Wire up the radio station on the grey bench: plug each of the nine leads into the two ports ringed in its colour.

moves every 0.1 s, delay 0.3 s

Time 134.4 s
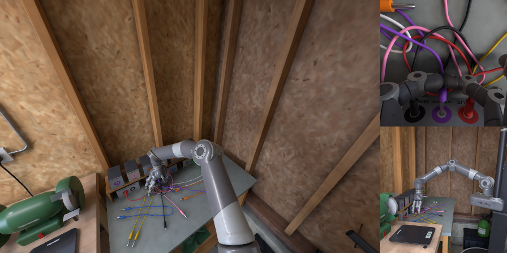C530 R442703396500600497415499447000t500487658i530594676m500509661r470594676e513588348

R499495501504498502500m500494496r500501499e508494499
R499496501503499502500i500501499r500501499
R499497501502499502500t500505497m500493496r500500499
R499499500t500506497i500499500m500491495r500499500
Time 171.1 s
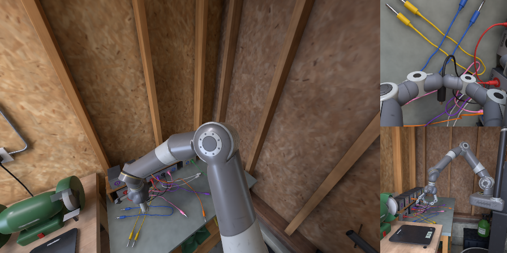C530 R429675349492599514442484580000t500487658i530596676m500508661r470599675e513550318

R482516516500468502500
R482518515499468502500e500536529
R484520515499468502500e498538527
R486521514500468502500e495537523
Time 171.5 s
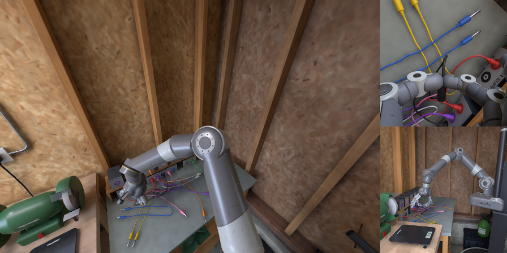C530 R420679355486599508414483548000t500487658i530595676m500508661r470595676e512561330

R487522513500468501500
R488523513499468501500
R489524512499469501500
R490520512500475501500
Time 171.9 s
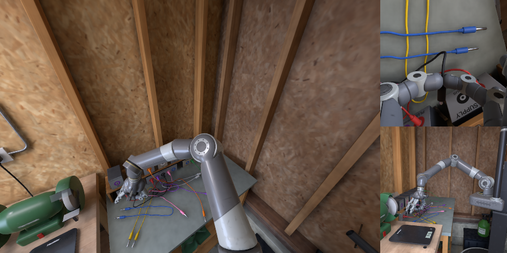C530 R412689362481598497402481495000t500487658i530595677m500508661r470595676e510578342

R490514514500485500500
R492508512500493500500
hold
R500500501
